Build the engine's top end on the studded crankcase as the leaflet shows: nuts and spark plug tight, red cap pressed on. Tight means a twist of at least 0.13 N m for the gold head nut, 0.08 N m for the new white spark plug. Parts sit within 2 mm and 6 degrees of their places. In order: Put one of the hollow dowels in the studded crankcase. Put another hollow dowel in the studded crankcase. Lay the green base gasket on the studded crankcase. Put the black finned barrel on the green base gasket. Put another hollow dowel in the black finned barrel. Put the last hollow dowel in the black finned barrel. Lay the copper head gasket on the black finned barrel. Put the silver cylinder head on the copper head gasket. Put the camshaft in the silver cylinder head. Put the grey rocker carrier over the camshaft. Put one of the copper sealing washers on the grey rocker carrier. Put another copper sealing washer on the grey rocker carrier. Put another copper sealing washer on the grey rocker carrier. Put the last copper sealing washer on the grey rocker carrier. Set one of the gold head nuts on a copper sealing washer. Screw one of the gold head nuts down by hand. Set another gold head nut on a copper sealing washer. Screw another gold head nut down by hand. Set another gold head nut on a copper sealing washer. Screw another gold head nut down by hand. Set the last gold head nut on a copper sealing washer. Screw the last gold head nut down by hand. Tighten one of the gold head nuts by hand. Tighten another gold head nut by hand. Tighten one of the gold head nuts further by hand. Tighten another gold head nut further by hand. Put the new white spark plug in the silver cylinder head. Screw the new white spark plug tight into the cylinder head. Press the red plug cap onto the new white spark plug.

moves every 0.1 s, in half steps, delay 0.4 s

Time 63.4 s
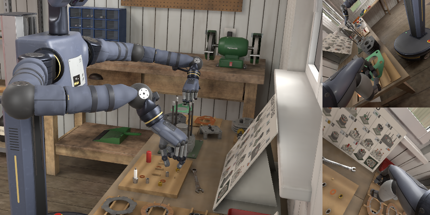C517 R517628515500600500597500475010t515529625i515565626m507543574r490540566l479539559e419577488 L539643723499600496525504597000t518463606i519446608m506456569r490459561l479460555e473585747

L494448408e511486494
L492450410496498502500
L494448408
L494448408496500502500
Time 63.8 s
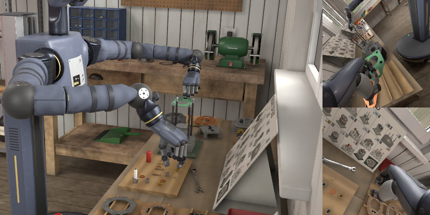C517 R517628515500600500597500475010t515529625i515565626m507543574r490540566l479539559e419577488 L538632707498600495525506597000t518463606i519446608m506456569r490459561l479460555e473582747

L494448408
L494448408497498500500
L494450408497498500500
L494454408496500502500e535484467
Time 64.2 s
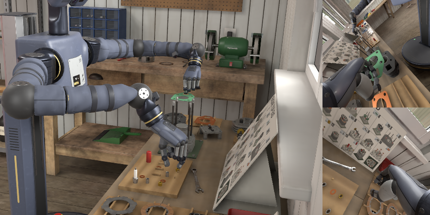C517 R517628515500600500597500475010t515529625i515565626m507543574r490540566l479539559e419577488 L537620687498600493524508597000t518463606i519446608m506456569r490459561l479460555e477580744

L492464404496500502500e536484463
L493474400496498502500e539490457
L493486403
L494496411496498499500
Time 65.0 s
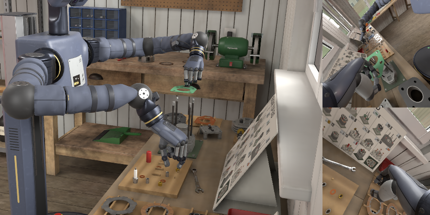C517 R517628515500600500597500475010t515529625i515565626m507543574r490540566l479539559e419577488 L534604644496599489523512597000t518463606i519446608m506456569r490459561l479460555e493577727

L500500500
hold
hold
hold
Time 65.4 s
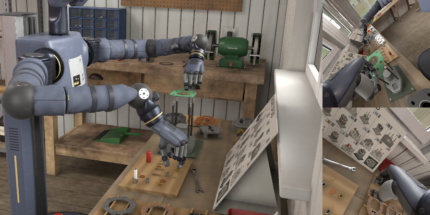C517 R517628515500600500597500475010t515529625i515565626m507543574r490540566l479539559e419577488 L534605637496599487522513597000t518463606i519446608m506456569r490459561l479460555e495577724

L501510501504500498500
L503520500506500497500
L503524500504500498500
L500526500504498498500
L500532500e500506500
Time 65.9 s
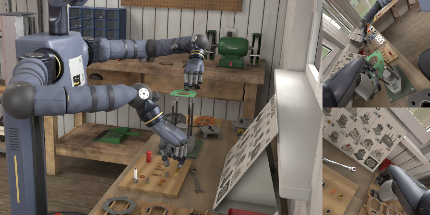C517 R517628515500600500597500475010t515529625i515565626m507543574r490540566l479539559e419577488 L534606637497599488522512597000t518463606i519446608m506456569r490459561l479460555e495578724

L500542500e497512503
L500554500e497516503
L500564500
L500566500
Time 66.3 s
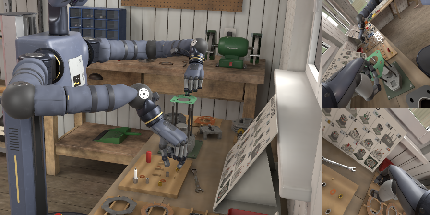C517 R517628515500600500597500475010t515529625i515565626m507543574r490540566l479539559e419577488 L534613637498600491522509597000t518463606i519446608m506456569r490459561l479460555e495579724

L499566501
L499566501
L500566500
L500558500
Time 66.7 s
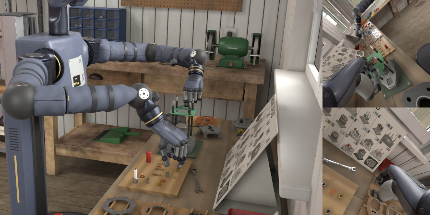C517 R517628515500600500597500475010t515529625i515565626m507543574r490540566l479539559e419577488 L534626637498600491522509597000t518463606i519446608m506456569r490459561l479460555e494584725

L500546500e498516496
L500534500e501508496
L500524500
L500512500
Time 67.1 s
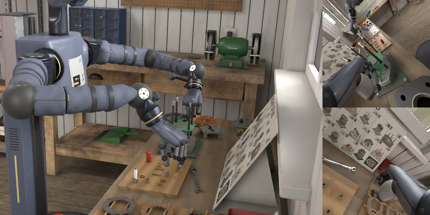C517 R517628515500600500597500475010t515529625i515565626m507543574r490540566l479539559e419577488 L534640637498600491522509597000t518463606i519446608m506456569r490459561l479460555e493591724

hold
hold
hold
L500500500
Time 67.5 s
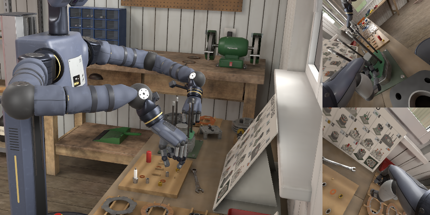C517 R517628515500600500597500475010t515529625i515565626m507543574r490540566l479539559e419577488 L534646637498600491522509597000t518463606i519446608m506456569r490459561l479460555e493592724

L500502500499500501500
L500504500
L500504500500500503500
hold
L500502500
hold
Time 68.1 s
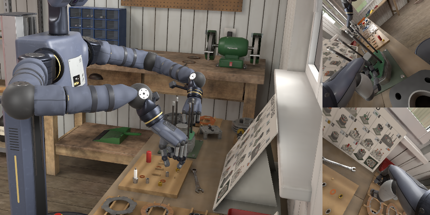C517 R517628515500600500597500475010t515529625i515565626m507543574r490540566l479539559e419577488 L534647637498600491522510597000t518463606i519446608m506456569r490459561l479460555e493593724

L497502500
L496502502
hold
L500500500
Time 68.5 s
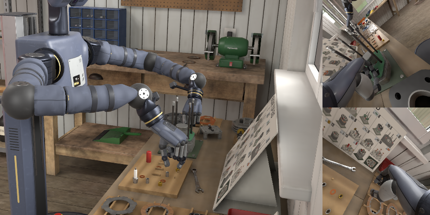C517 R517628515500600500597500475010t515529625i515565626m507543574r490540566l479539559e419577488 L534647637496600491522510597000t518463606i519446608m506456569r490459561l479460555e493593723

L503500497
L503502497
hold
hold
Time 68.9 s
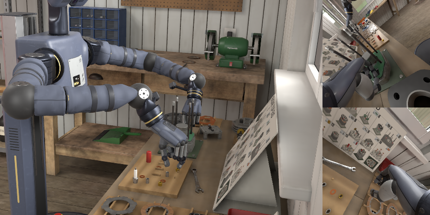C517 R517628515500600500597500475010t515529625i515565626m507543574r490540566l479539559e419577488 L534647637497600491522510597000t518463606i519446608m506456569r490459561l479460555e493593723

L497500500
L496502502
hold
L500502500
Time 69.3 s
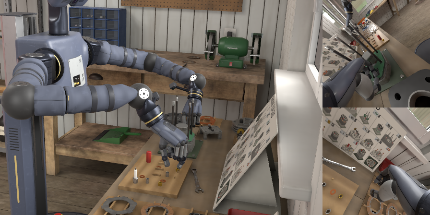C517 R517628515500600500597500475010t515529625i515565626m507543574r490540566l479539559e419577488 L534648637496600491522510597000t518463606i519446608m506456569r490459561l479460555e493593723

L503502500
L504502501
hold
L499500501
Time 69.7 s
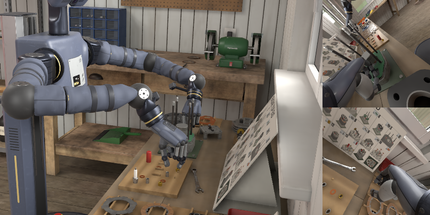C517 R517628515500600500597500475010t515529625i515565626m507543574r490540566l479539559e419577488 L534648637497600491522510597000t518463606i519446608m506456569r490459561l479460555e493594723

L497500500
L496502502
L497502500
L501502499
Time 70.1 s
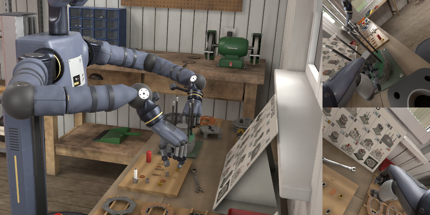C517 R517628515500600500597500475010t515529625i515565626m507543574r490540566l479539559e419577488 L534649637497600491522510597000t518463606i519446608m506456569r490459561l479460555e493594723

hold
hold
hold
Lt500499500i500502499
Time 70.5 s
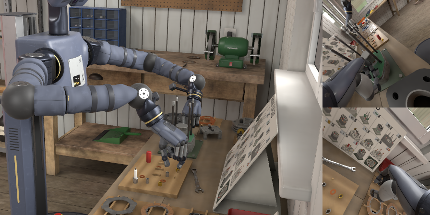C517 R517628515500600500597500475010t515529625i515565626m507543574r490540566l479539559e419577488 L534649637497600491522510597000t518463606i519446608m506456569r490459561l479460555e493594723

Lt500500501i500501500
Lt500502500i500498500
Lt500503500i500497500
Lt500505501i500495500
Lt500506501i499493500m500500501r500500501l500500501
Lt500506501m500500503r500500502l500500502
